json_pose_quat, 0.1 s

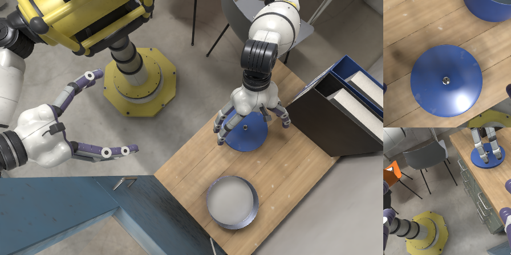R 549 -182 1209, -1 78 -62, 96 -18 -23, 202, tips 29 -117 235, 29 116 235, -29 116 235, -29 -116 235. L 812 204 968, 42 -15 -90, -35 -93 -1, 202, tips 29 129 227, 29 -128 227, -29 -128 227, -29 128 228. Camera 827 -83 1926, -15 10 -98, 58 82 0
{"right": {"position": [0.549, -0.182, 1.209], "rotation": [0.350, -0.723, -0.538, -0.256], "gripper": 0.202, "thumb": [0.029, -0.117, 0.235], "index": [0.029, 0.116, 0.235], "middle": [-0.029, 0.116, 0.235], "ring": [-0.029, -0.116, 0.235]}, "left": {"position": [0.812, 0.204, 0.968], "rotation": [0.039, 0.957, -0.176, 0.226], "gripper": 0.202, "thumb": [0.029, 0.129, 0.227], "index": [0.029, -0.128, 0.227], "middle": [-0.029, -0.128, 0.227], "ring": [-0.029, 0.128, 0.228]}}

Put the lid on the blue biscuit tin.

{"right": {"rotation": [0.350, -0.723, -0.539, -0.255]}, "left": {"position": [0.813, 0.205, 0.945], "rotation": [0.040, 0.960, -0.178, 0.215], "thumb": [0.029, 0.130, 0.227], "middle": [-0.029, -0.128, 0.228], "ring": [-0.029, 0.128, 0.227]}}
